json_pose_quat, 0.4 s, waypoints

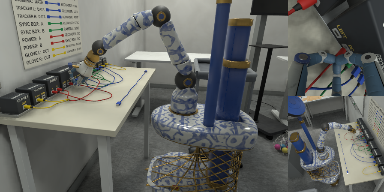R 641 91 829, 63 -3 -77, 34 -89 31, 1, tips 0 -9 133, 6 3 130, -7 6 134. Base. Camera 75 1070 1156, 18 -92 -35, -98 -19 1
{"arm": {"position": [0.641, 0.091, 0.829], "rotation": [0.092, 0.916, 0.219, 0.323], "gripper": 0.001, "thumb": [0.000, -0.009, 0.133], "index": [0.006, 0.003, 0.130], "middle": [-0.007, 0.006, 0.134]}, "base": [0.000, 0.000, 0.000]}

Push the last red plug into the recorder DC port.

{"arm": {"position": [0.650, 0.092, 0.830], "rotation": [0.099, 0.902, 0.214, 0.362], "gripper": 0.000, "thumb": [0.000, -0.001, 0.128], "index": [0.000, 0.000, 0.126], "middle": [0.004, -0.002, 0.125]}}
